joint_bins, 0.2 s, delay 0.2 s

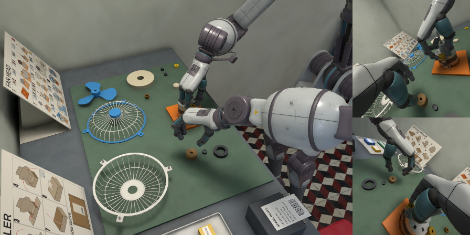R joints 29 30 -35 124 21 -83 28, 556 -76 107, -1 0 -100, 95 33 -1, 10, tips 23 35 154, 24 77 155, 9 54 92. L joints 89 50 -109 110 35 -23 46, 632 71 103, 14 -15 -98, -65 73 -21, 44, tips 21 -26 153, 34 -90 154, 9 -90 154. Torso joints 549. Base. Camera 943 701 844, -28 -68 -68, -92 40 -2

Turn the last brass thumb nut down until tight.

123 111 128 130 87 100 166 0 130 143 123 130 114 122 128 127 125 128 128 128 128 128 128 128 94 128 128 128 128 128 128 128 128 128 128 128 128 128
